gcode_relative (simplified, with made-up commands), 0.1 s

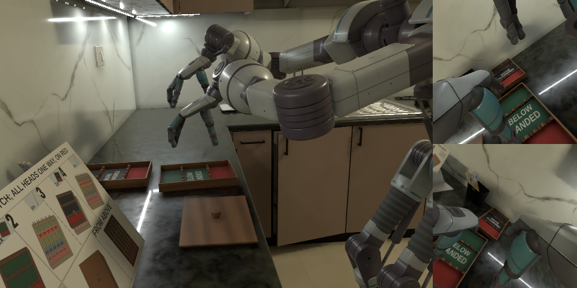R 676 -332 1066, 0 0 -100, 100 0 0, 119, tips 21 -14 152, 30 130 154, 6 130 155. L 692 -191 954, 3 0 -100, -98 18 -3, 118, tips 22 10 153, 34 -128 154, 9 -128 154. Base. Camera 839 995 1284, -18 -94 -28, -98 19 -4

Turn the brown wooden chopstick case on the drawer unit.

T2 G91 G1 X-0.1 Y0.2 Z-9.3 A0.0 B0.0 C0.0 S114.8
T2 M100 (thumb) 0.1 6.1 -1.9
T2 M100 (index) 0.5 -2.0 -0.7
T2 M100 (middle) 0.0 -2.2 -0.5
